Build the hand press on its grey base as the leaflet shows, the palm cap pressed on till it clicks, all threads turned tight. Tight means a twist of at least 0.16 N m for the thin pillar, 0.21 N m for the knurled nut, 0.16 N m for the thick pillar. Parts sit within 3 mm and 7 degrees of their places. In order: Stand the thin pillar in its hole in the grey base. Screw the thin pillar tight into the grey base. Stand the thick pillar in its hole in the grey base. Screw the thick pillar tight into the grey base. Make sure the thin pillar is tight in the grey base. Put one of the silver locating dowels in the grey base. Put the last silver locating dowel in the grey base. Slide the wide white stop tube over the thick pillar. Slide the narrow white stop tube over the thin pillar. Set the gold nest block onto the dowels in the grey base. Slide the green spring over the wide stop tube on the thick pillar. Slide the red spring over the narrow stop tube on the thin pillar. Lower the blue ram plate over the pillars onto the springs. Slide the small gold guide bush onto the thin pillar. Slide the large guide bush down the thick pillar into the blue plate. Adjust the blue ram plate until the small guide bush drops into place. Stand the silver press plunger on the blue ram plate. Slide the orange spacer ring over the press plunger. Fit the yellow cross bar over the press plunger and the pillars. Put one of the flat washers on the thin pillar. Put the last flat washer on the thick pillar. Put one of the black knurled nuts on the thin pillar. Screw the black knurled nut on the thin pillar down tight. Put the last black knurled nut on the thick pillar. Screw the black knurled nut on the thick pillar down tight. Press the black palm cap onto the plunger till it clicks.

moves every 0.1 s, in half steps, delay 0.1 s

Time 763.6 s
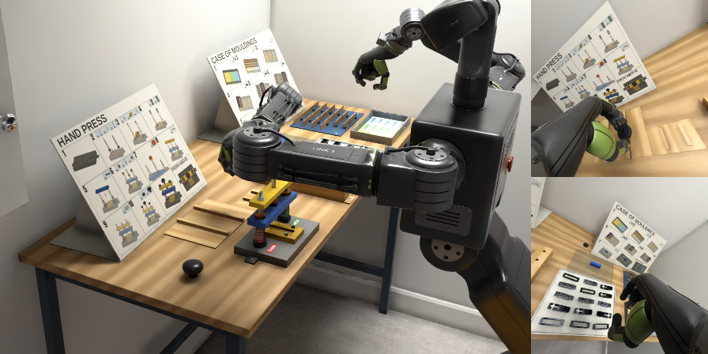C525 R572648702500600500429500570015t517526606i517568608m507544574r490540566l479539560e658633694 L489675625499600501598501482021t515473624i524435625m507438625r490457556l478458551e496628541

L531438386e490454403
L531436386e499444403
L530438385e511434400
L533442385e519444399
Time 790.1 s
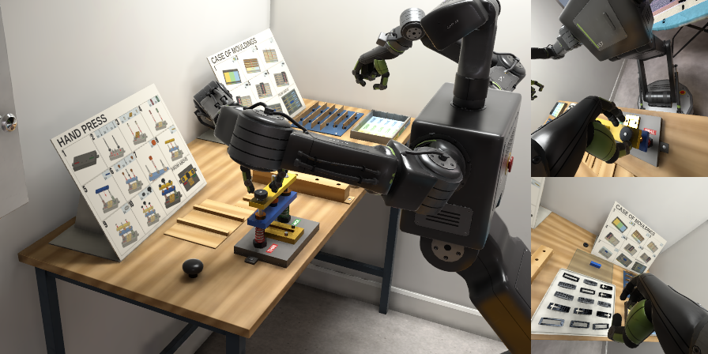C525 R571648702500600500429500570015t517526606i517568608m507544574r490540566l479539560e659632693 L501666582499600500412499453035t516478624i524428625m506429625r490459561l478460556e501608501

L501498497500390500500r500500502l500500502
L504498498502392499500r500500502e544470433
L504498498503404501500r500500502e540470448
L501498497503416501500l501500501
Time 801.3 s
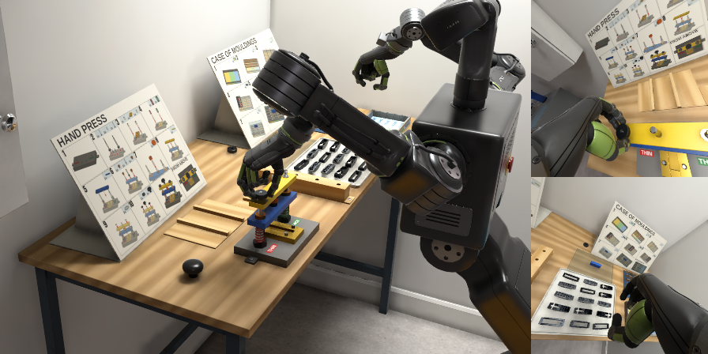C525 R572648702500600500429500570015t517526606i517568608m507544574r490540566l479539560e659633694 L501669582501600500599499486022t515472624i524434625m506435625r490460563l479461557e509589507

L502498499500600500500t502481494i499509497m500510496
L502498499500592500500r500500497e505564407
L502498499501584502500r500500497l500500498
L502498499502576499500l500500498
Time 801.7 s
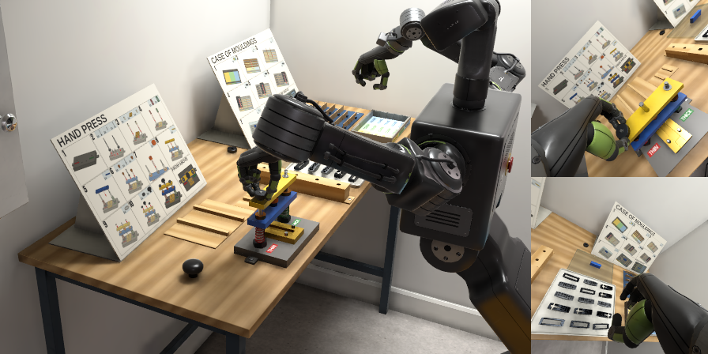C525 R572648702500600500429500570015t517526606i517568608m507544574r490540566l479539560e659633693 L501669582501600499566499425021t515471624i524434625m506435625r490460560l479460554e510600488

L502498499502568499500t502483495i498508498m500509497r500499498l500500498
L502498499500562500500t502488497i499506499m500507498r500499498l500499498
L502498499500560500500t502486496m500507497
L502498499500564500500t502488496r499499499
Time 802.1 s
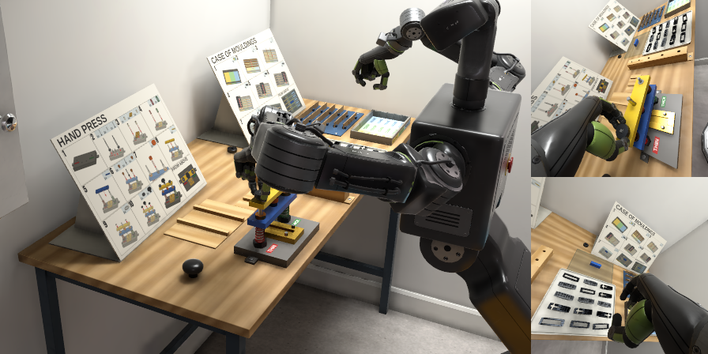C525 R572648702500600500429500570015t517526606i517568608m507544574r490540566l479539560e659633693 L501669582501600500523499403022t515472624i524434625m506435625r491460557l479460552e510606484

L502498499500568500500t502485496i499507498m500508497l500499499e484528508
L504498498500576500500t501487496i499506498m500507497r499498499
L504498498502584499500
L504498498502594499500e466524551
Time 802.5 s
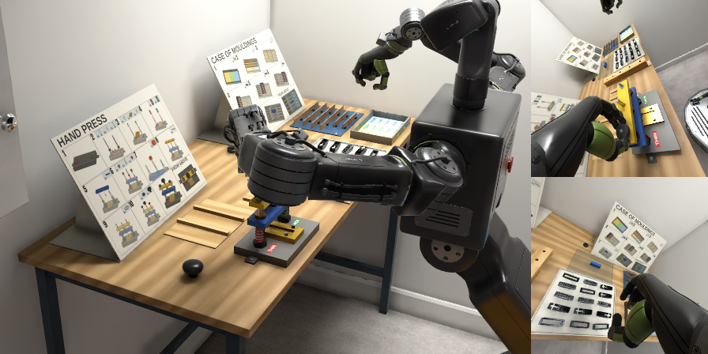C525 R572648702500600500429500570015t517526606i517568608m507544574r490540566l479539560e659633693 L500669582500600499472499404022t515472624i524434625m506435625r490458556l478458551e506613488

L504498498501604502500m500506498
L504498498501610502500t502485495i498507498m500508497r500499500e464514583
L504498498500610500500t502482495i498508498
L504498498500608500500t502480494i498509498m500509497e475502598
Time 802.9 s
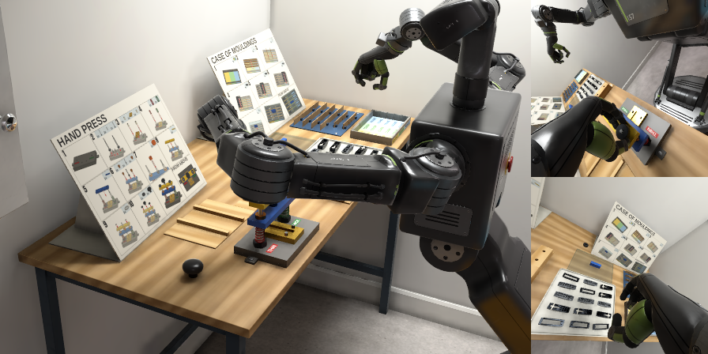C525 R571648702500600500429500570015t517526606i517568608m507544574r490540566l479539560e659633693 L500669582500600500413500450022t515472624i523434625m506435625r490457556l478458551e498617505

L503498496500610500500
L503498496499610503500e491488595
L503498496499608503500e498484585
L501498497499608503500e505474577
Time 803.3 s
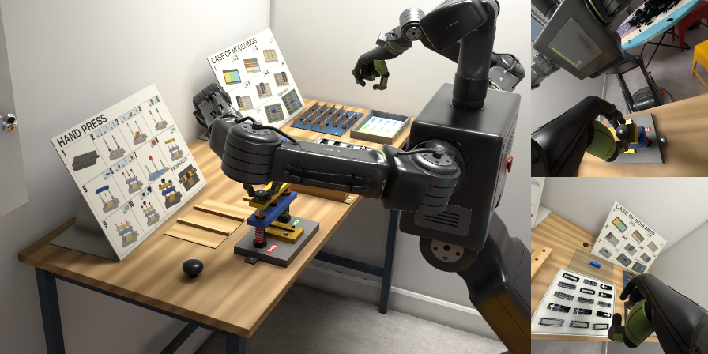C525 R572648702500600500429500570015t517526606i517568608m507544574r490540566l479539560e659633693 L500669583501600501404500528022t516472624i523435625m506436625r490457556l478458551e496615523

L501498497499602503500e511462566
L501498497499564503500
L500498496499524503500
L500498496
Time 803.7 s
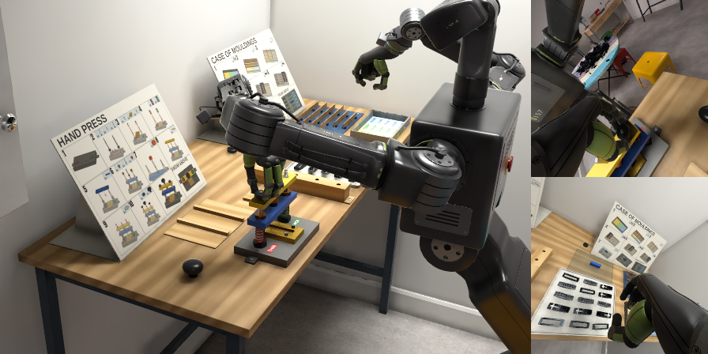C525 R572648702500600500429500570015t517526606i517568608m507544574r490540566l479539560e659632693 L500669583501600500435501576022t517472624i523435625m506436625r490457556l478458551e497611532

hold
L500496496499498503500t499484496i499507498m500506498
L500492496499488503500t500495499i500502499m500502499
L501488493500470504500t500501500i500499500m500499500e503486488
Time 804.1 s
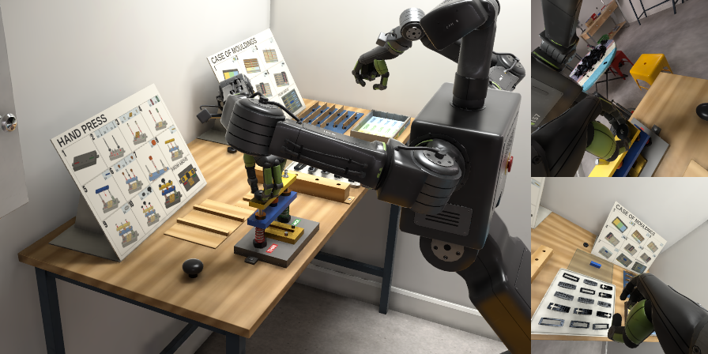C525 R572648702500600500429500570015t517526606i517568608m507544574r490540566l479539560e659632693 L500669583501600500435501576022t516473624i523435625m506436625r490457556l478458551e497611532

L501482493500436504500t500503500i500497500m500497500e502486466
L501482493502406504500t501504500i500495500m500495500e501492445
L499490494503390501500t500504500i500495500m500493500r500502503l500501504e501498427
L497498495502388499500t499503500r500503504l500501503e507498415
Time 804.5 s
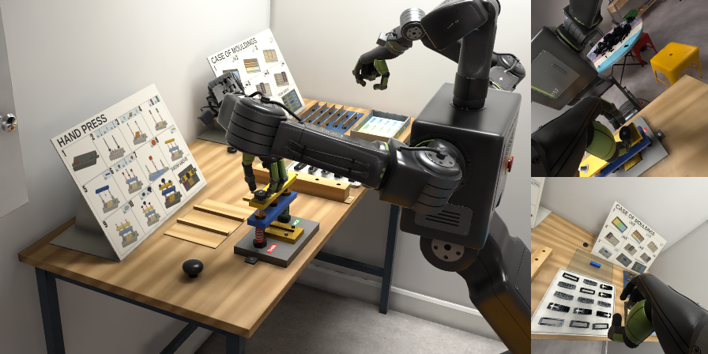C525 R572648702500600500429500570015t517526606i517568608m507544574r490540566l479539560e659633694 L501666582499600500406499533030t517476624i523431625m506432625r490457556l478458551e498609521

L498498496502388499500r500502506l501502506
L499498498503386501500t499500500l500501503e521494402
L501498497503386501500
L501498497503388501500r500500502l500500502e537484408
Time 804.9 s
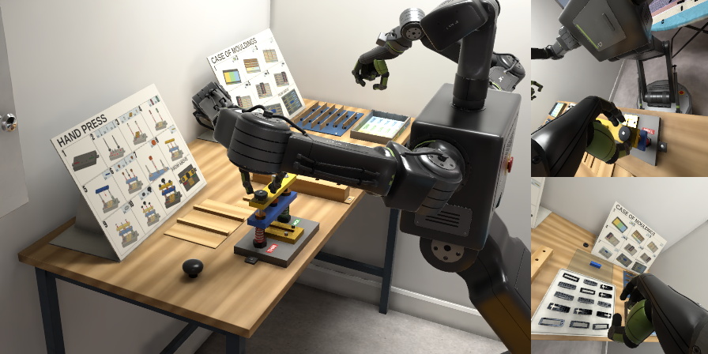C525 R571648702500600500429500570015t517526606i517568608m507544574r490540566l479539560e659632693 L500666582499600499412499453035t515478624i523429625m506428625r490460562l478460556e501608501

L501500497503390501500r500500502
L501500497503392501500r500500502
L501498497503402501500r500500502l501500502
L501498497503416501500r500500502
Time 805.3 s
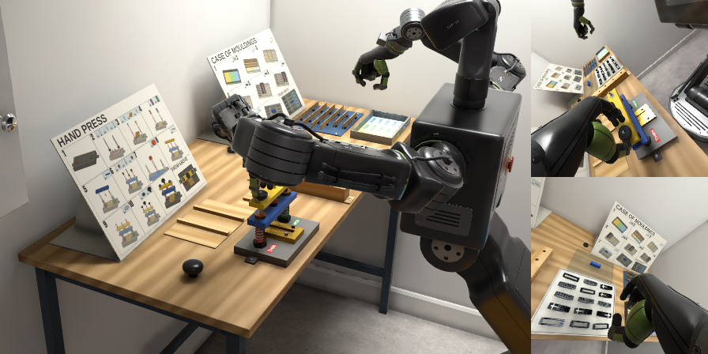C525 R572648702500600500429500570015t517526606i517568608m507544574r490540566l479539560e659633693 L501666582499600499472499404035t515478624i523428625m506428625r490460564l478461558e510602487

L502498499503426501500e526470484
L502498499503434501500e513490490
L500498500503442501500e504500494
L499498498502446499500e496506502
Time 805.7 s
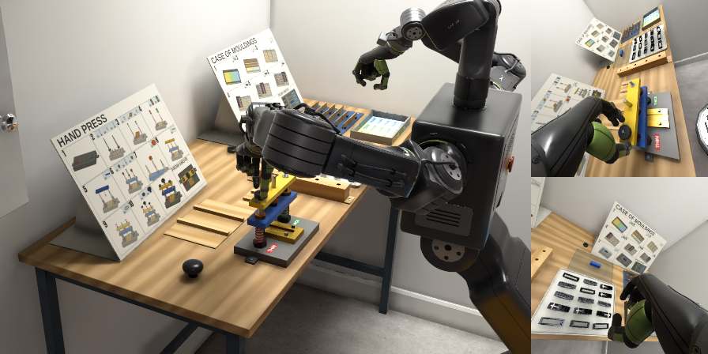C525 R572648702500600500429500570015t517526606i517568608m507544574r490540566l479539560e659632693 L501666582499600500524500403035t515478624i523428625m506428625r490460566l479461560e514598485

L499500498500446500500e488516508
L499500498500442500500e484510518
L502500499500430500500
L500498500502418499500
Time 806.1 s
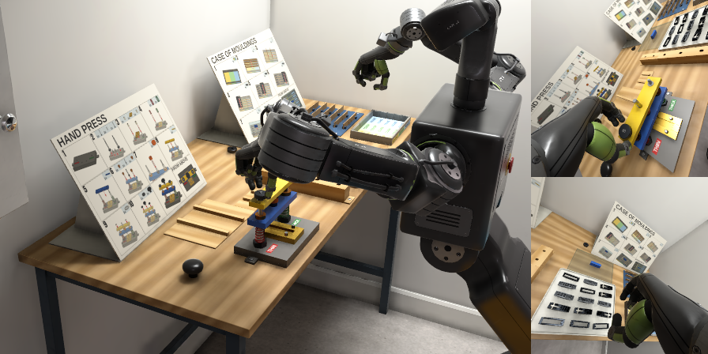C525 R572648702500600500429500570015t517526606i517568608m507544574r490540566l479539560e659633693 L501666582499600499561500421035t515478624i523428625m506428625r490460566l479461560e511599489

L500500500503406501500
L500500500503394501500e486446612
L500498500500388500500
L498500501500388500500e499460626
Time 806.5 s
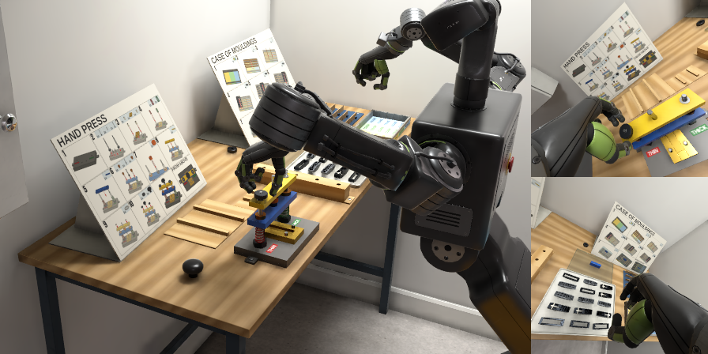C525 R572648702500600500429500570015t517526606i517568608m507544574r490540566l479539560e659632693 L501666582499600501598501480035t515478624i523428625m506428625r490460566l479461560e508589510

L499510498500388500500
L500518496500394500500
L500514496499434498500
L501506497499474498500
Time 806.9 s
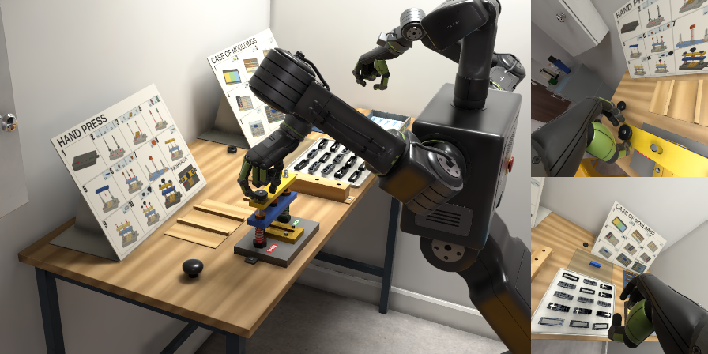C525 R572648702500600500429500570015t517526606i517568608m507544574r490540566l479539560e659633694 L501668582498600500584501554035t515478624i523428625m506428625r490460566l479461560e507588529

hold
L501498497500500500500
hold
hold
